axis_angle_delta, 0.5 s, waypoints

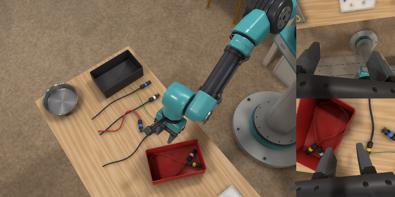R 819 105 124, 27 21 -94, 53 -85 -4, 42. L 573 464 318, 0 0 -100, 0 -100 0, 94. Camera 944 425 1084, -10 -44 -89, -95 31 -5

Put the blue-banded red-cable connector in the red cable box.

right position: 4.4 -9.7 -1.4; rotation: 0.09 -0.31 0.95 21.0; gripper: 4.6
left position: 0.0 0.0 0.0
